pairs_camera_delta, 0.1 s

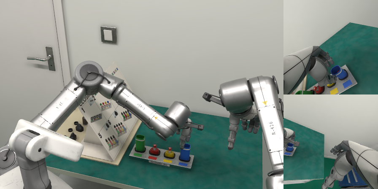R 308 132 1050, 0 87 50, 68 -37 64, 104, tips 9 -10 133, 25 112 135, 7 113 135, -11 113 131. L 176 197 1362, -1 86 50, -30 48 -83, 36, tips 14 -23 134, 26 -76 135, 7 -76 136, -11 -45 63. Base. Camera 959, 0 -86 -50

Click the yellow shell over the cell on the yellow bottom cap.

R: position x=-1 y=+0 z=+0 rotation rx=-0.1 ry=+0.1 rz=-0.1 thumb thumb_x=+0 thumb_y=+0 thumb_z=+0 | L: position x=-25 y=-34 z=+0 rotation rx=+0.0 ry=-0.5 rz=-0.2 grip=+6 thumb thumb_x=-1 thumb_y=+2 thumb_z=+1 index index_x=+0 index_y=-4 index_z=+0 middle middle_x=+0 middle_y=-4 middle_z=+0 ring ring_x=+0 ring_y=+2 ring_z=+7 | base forward=+0 left=+0 turn_left=+0.0
